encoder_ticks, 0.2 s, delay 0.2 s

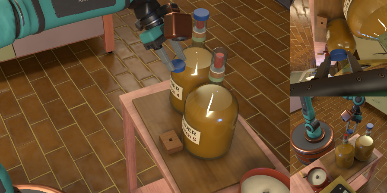R joints -3 -5 107 -38 76 92, 623 -110 284, 11 -60 -80, 98 18 0, 45. Camera 9 -686 975, 46 54 -70, 75 -66 -1
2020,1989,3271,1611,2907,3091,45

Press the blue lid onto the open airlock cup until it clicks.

2078,2002,3124,1626,2980,2963,32
